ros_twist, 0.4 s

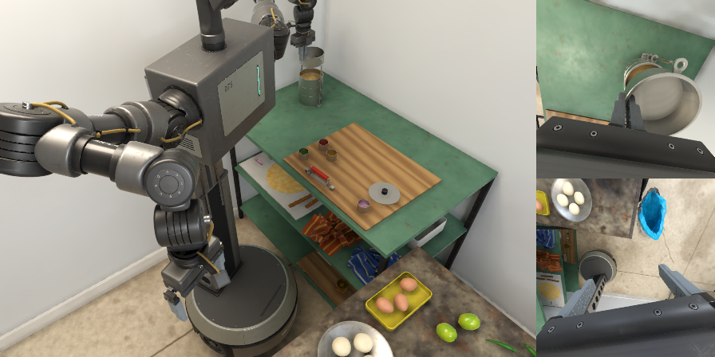R 372 -515 465, 0 0 -100, 0 -100 0, 110. L -82 771 257, 0 0 -100, 37 93 0, 4. Base. Camera 721 -780 1163, -40 60 -70, 85 52 -4

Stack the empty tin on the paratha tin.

right_twist: {linear: {x: 0.000, y: 0.000, z: 0.000}, angular: {x: 0.00, y: 0.00, z: 0.00}}
right_gripper: {position: 0.110}
left_twist: {linear: {x: 0.000, y: 0.001, z: -0.071}, angular: {x: 0.00, y: 0.00, z: 0.00}}
left_gripper: {position: 0.000}
cmd_vel: {linear: {x: 0.000, y: 0.000}, angular: {z: 0.000}}
